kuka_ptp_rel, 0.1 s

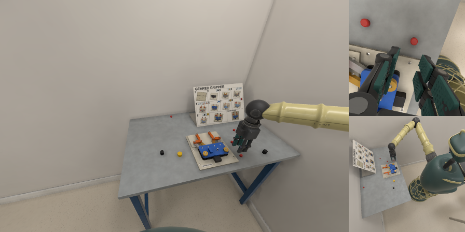R joints 138 64 42 126 104 76 130, 577 -336 85, 0 1 -100, -98 -20 0, 34. Torso joints 559. Base. Camera 138 2 576, 82 3 -57, 4 -100 0

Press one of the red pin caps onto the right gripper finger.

PTP_REL {A1 -0.38, A2 0.75, A3 -0.78, A4 -0.04, A5 -1.14, A6 -0.19, A7 -1.74}
